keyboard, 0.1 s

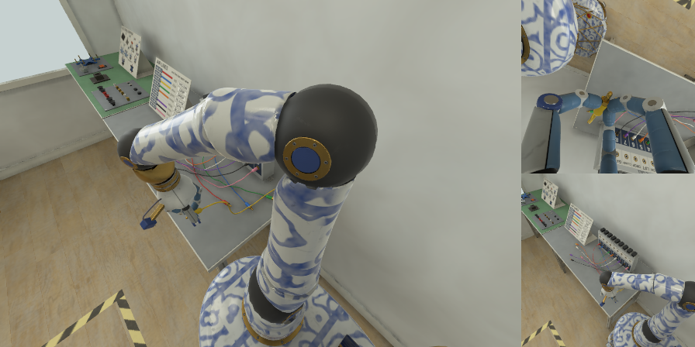R -185 503 309, 12 99 8, -57 0 82, 6, tips 0 -19 132, 5 5 132, -6 5 132. Base. Head -42 48. Camera 1594, 0 74 67, 100 0 0

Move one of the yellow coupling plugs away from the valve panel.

> a10 f15 w9 e5 x6
